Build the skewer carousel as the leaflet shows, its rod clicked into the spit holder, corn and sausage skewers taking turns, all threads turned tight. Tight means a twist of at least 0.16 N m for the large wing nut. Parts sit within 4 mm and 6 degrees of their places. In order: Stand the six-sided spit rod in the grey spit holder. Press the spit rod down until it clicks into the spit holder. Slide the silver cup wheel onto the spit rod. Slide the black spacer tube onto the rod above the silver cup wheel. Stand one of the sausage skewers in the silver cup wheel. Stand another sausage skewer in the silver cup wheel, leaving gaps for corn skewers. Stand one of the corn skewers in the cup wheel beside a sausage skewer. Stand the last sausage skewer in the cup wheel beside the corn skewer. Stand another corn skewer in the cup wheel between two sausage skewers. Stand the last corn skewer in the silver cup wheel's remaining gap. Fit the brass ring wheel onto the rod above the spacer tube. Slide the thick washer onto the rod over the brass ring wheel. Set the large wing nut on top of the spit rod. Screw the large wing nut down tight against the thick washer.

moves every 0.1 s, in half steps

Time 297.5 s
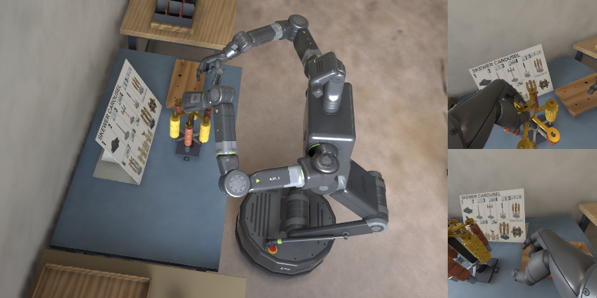C554 R523861596480572434404500529031t514515624i515578626m507544574r490540566l478539559e623837664 L510839541504593537599500489005t515467624i516439626m506455563r490457556l478458551e548835454

L502506498
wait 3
L502500498t501496499i501504499
Lt500501500i500501500
Li500499500
L502496498t500502500i500498500
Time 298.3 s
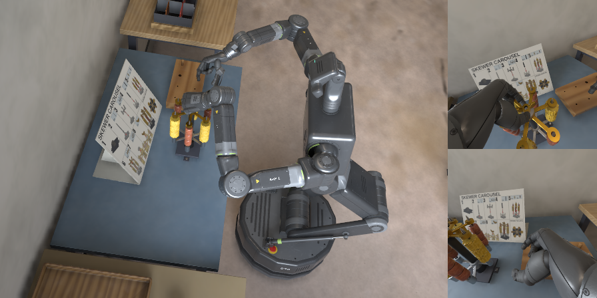C554 R523861596480572434404500529031t514515624i515578626m507544574r490540566l478539559e623837664 L510840541504593537599500489007t515468624i516438626m506455563r490457556l478458551e548836453

L502486498t500502500i500498500
L504472498t500503500i499497500
L504452498t500506500i499493500m500502503r500502503l500500501e498468508
L502440498i499494499m500500504r500503504l501502505e498458510
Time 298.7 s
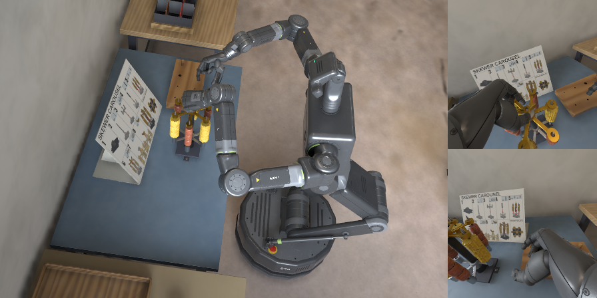C554 R523861596480572434404500529031t514515624i515578626m507544574r490540566l478539559e623837664 L510835541504593537599500489012t515471624i515434626m506455564r490457556l478458552e548833454

L502446498t500504500m500501507r500502506l501501504
L502460498t500502500i500499500m500500505l501503504
L502478498r500500503l501501503
Lm500500502r500500502l501501503
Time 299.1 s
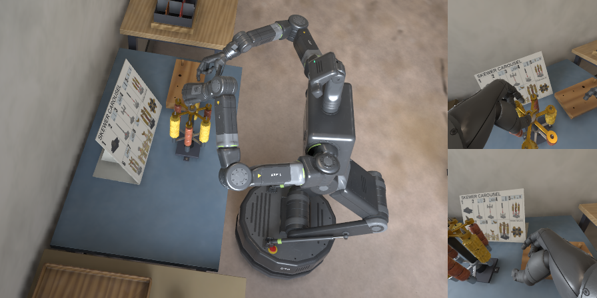C554 R523861596480572434404500529031t514515624i515578626m507544574r490540566l478539559e623837664 L510828541504593537599500489017t515475624i515430625m506456570r490460562l478461556e548827456

Lm500500502r500500502
Lm500500502r500500502
Lm500500502r500500502l500500501
Lt505499500i500497500m500500502
Lt527487498i500478499m499499516r500503506l500500502
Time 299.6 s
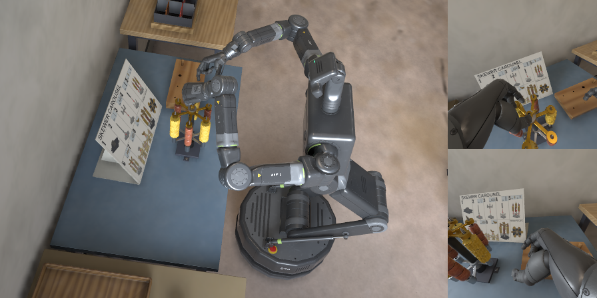C554 R523861596480572434404500529031t514515624i515578626m507544574r490540566l478539559e623837664 L510827541504593537599500489017t516475624i515429626m506456573r490460565l479461559e548827456

Lt547466486i504452491m498470547r498492534l500500514
Lt547448469i508438477m497418545r494451554l492478540
Lt523439457i508454478m499398516r493406534l481436537
Lt496449461i508476483m500421487r492407503l480419512
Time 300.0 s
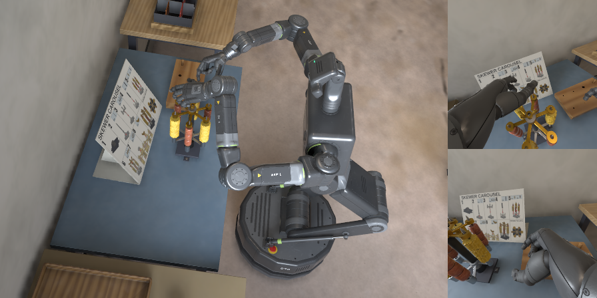C554 R523861596480572434404500529031t514515624i515578626m507544574r490540566l478539559e623837664 L510827541504593537599500489035t570418590i522365606m504370620r483396621l467424605e548827456

Lt486468475i505491492r499442482l487440491
Lt493489490i502500500m500492494l496477488
Lt497505504i495519515m500521513r502505503l501498498
Lt495521513i490551527m500569515r502544517l503521511
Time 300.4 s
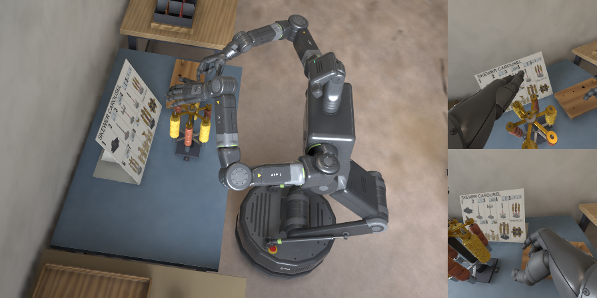C554 R523861596480572434404500529031t514515624i515578626m507544574r490540566l478539559e623837664 L510827541504593537599500489018t558401578i523371611m504364616r483365607l460384592e548827456

Lt484535513i492579521m501598483r505587498l511557508
Lt471544503i496569509m502579455r506587462l516574479
Lt471539495i501540499m502538454r506555451l514555459
Lt479527496i501512498m501508476l509523461
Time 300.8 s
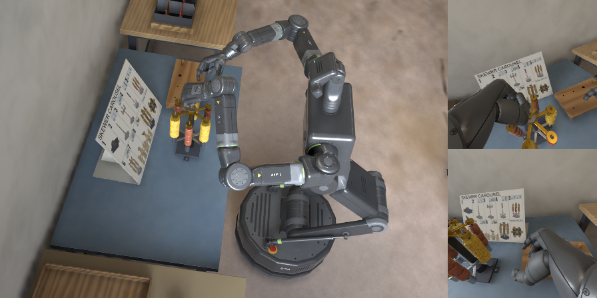C554 R523861596480572434404500529031t514515624i515578626m507544574r490540566l478539559e623837664 L510827541504593537599500489000t530447584i517447626m506456579r490460576l476461570e548827456

Lt490511497i500504499m501501492
Lt496503498i500504499m500500497r500500494l501500495
L500500498500502502500t497502497i500505498r500499495
L500502498500506508500t498502499i500503499
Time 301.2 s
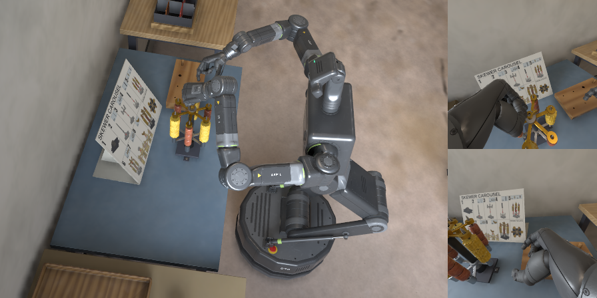C554 R523861596480572434404500529031t514515624i515578626m507544574r490540566l478539559e623837664 L509828541504593537599501488000t522455581i517451625m506456574r490460567l478461560e548827456

L496504498501512516500t498501499i500502499
L494508500501516524500i500501500
L490510502501520528500i500501500
L490512502501522530500
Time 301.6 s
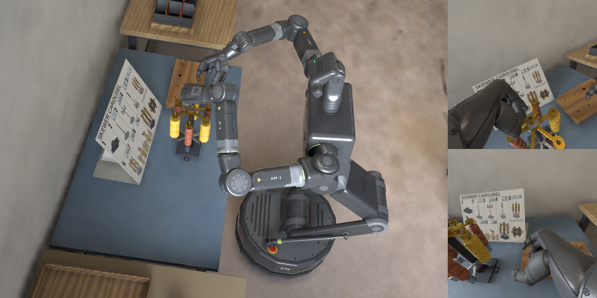C554 R523861596480572434404500529031t514515624i515578626m507544574r490540566l478539559e623837664 L507829542493592538596517477000t521456581i517452625m506456574r490460566l478461560e548831453

L490514502503520528500
L490518500503518526500
L494524502501514520500
L498532504501510514500
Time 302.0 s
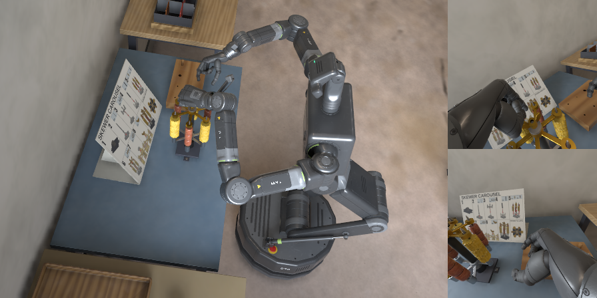C554 R523861596480572434404500529031t514515624i515578626m507544574r490540566l478539559e623837664 L505834543483590540589531466000t521456581i517452625m506456574r490460566l478461560e549838448

L502534506
L504528504
L510516506
L525508515
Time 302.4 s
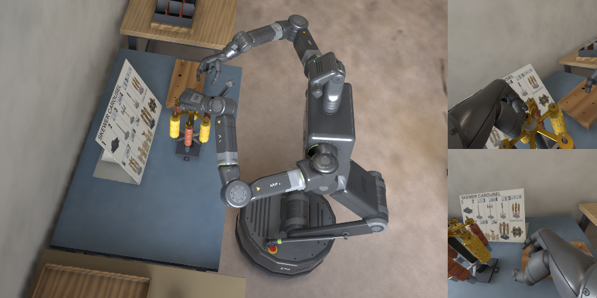C554 R523861596480572434404500529031t514515624i515578626m507544574r490540566l478539559e623837664 L506839544482590541588533465000t521456581i517452625m506456574r490460566l478461560e550842447

L539500514
L546498504
L543496486e507496480
L537498468
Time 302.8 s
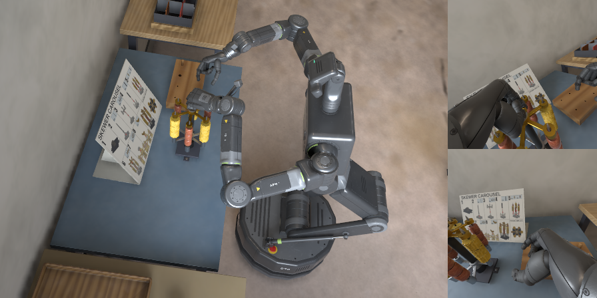C554 R523861596480572433404500529031t514515624i515578626m507544574r490540566l478539559e623837664 L513839545482590541588533466000t521456581i517449625m506456574r490460566l478461560e550842447

L520496457i501504499
L500498452500500500500
L480498457i501504499
L464500468
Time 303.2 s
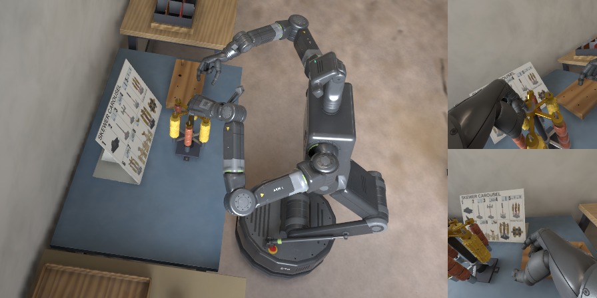C554 R524861596480572434404500529031t514515624i515578626m507544574r490540566l478539559e623837664 L513839537482590541588533465000t521456581i518454624m506456574r490460566l478461560e553843440

L457498488i500501500
L456498506
L467496526
L480498537i499496501
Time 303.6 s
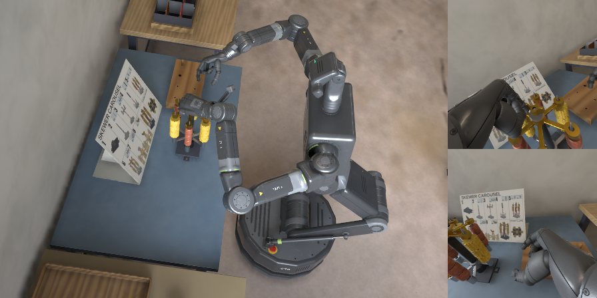C554 R523861596480572434404500529031t514515624i515578626m507544574r490540566l478539559e623837663 L505839539482590541588533465000t521456580i518457623m506456574r490460566l478461560e552843442

L500498542
L520498541
L535496530i499495502
L547496516i499496502e498494504
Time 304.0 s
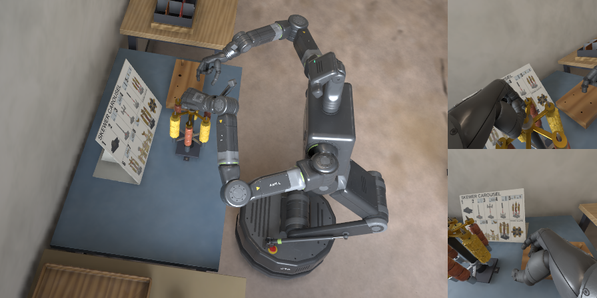C554 R523861596480572434404500529031t514515624i515578626m507544574r490540566l478539559e623837663 L507839545482590541588533466000t521456581i517452624m506456574r490460566l478461560e550842448

L548498496i499498501
L543498476i500503499
L528498461i500504499
L510498453i500506498
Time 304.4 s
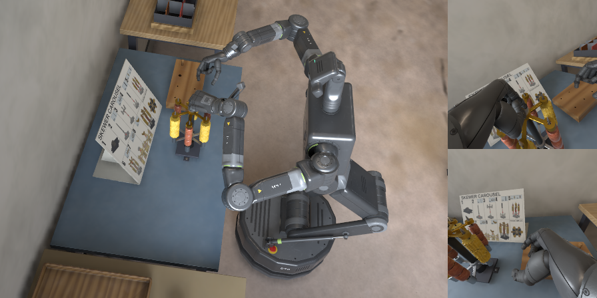C554 R523861596480572433404500529031t514515624i515578626m507544574r490540566l478539559e623837664 L515839542482589541588534465000t521456581i516447626m506456574r490460566l478461560e551842444

L490498454
L472498461i500503499
L459500476i500503499
L454500496
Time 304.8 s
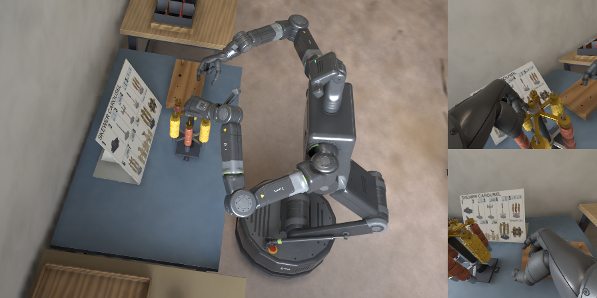C554 R524861596480572434404500529031t514515624i515578626m507544574r490540566l478539559e623837663 L510839536482590541588533465000t521456581i518455624m506456574r490460566l478461560e553843439

L461498518i500502499
L474496533
L492496540i499497501
L510498542i499495502
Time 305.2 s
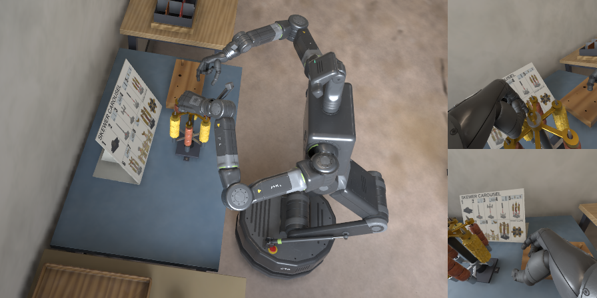C554 R523861596480572434404500529031t514515624i515578626m507544574r490540566l478539559e623837663 L505839542482590540588533465000t521456581i518458622m506456574r490460566l478461560e551843445

L528498535
L543498524i499496501e496494508
L550496504i499498501
L547496484
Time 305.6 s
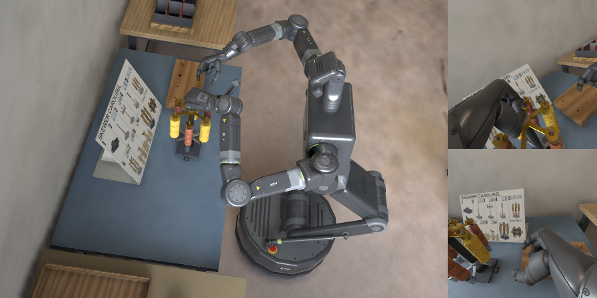C554 R523861596480572433404500529031t514515624i515578626m507544574r490540566l478539559e623837663 L512839546482590541588533466000t521456581i516447626m506456574r490460566l478461560e550842448

L534498466
L518498455i500503498
L498498454i500505498
L478498457i501507497
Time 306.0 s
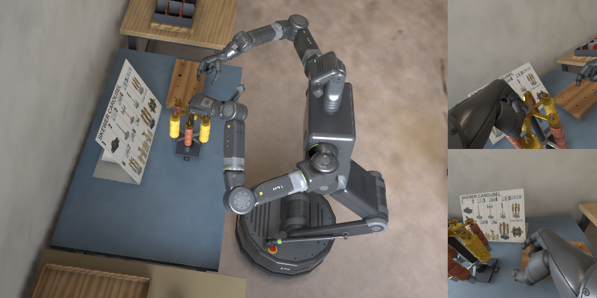C554 R524861596480572434404500529031t514515624i515578626m507544574r490540566l478539559e623837664 L514839539482589541588533465000t521456580i517453624m506456574r490460566l478461560e552843441

L465500470i500502499
L455500488i500501499
L458498508i499498500
L467498528i499497501
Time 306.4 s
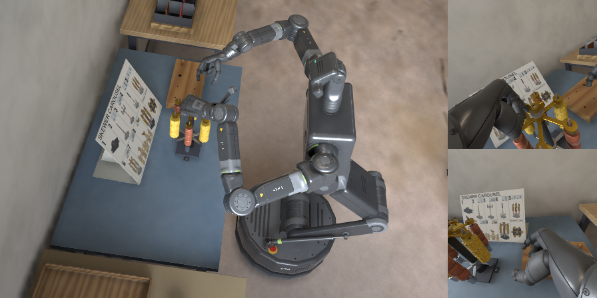C554 R523861596480572434404500529031t514515624i515578626m507544574r490540566l478539559e623837663 L507839537482590541588533465000t521457580i518457623m506456574r490460566l478461560e553843441

L484496539i499495501
L502498544
L522498539i499495501
L537498528i499495501
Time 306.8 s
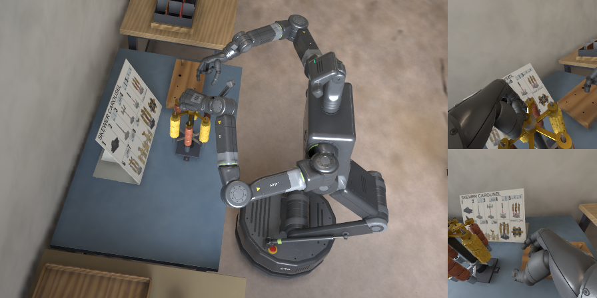C554 R523861596480572434404500529031t514515624i515578626m507544574r490540566l478539559e623837663 L506839544482590540588533466000t521456580i518454624m506456574r490460566l478461560e550843448

L547496512i499497501e498494500
L550496492i499497501
L539498482i499497500
L523498485i499500500
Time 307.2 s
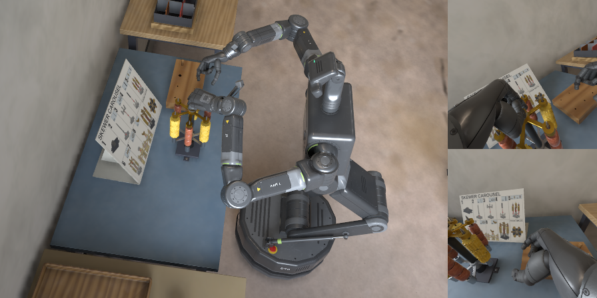C554 R523861596480572434404500529031t514515624i515578626m507544574r490540566l478539559e623837664 L514839544482589541588534465000t521456580i517449625m506456574r490460566l478461560e550842446

Li500502499
hold
Li500503499
L502498494
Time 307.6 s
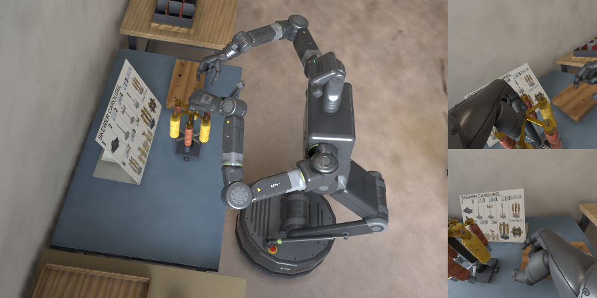C554 R523861596480572434404500529031t514515624i515578626m507544574r490540566l478539559e623837664 L515839544482590541588533465000t521456580i517450625m506456574r490460566l478461560e550842446

L505496480i500503499
L504496462i500502499
L494498454i500503499
L480498457i500501500
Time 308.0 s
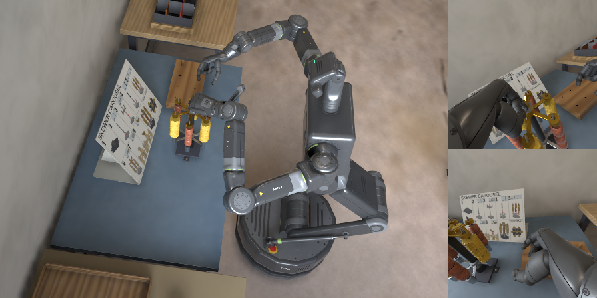C554 R524861596480572434404500529031t514515624i515578626m507544574r490540566l478539559e623837664 L514839538482590541588533465000t521456580i517452624m506456574r490460566l478461560e552843441

L463498472
L455498490i500501499
L459498512
L469498527
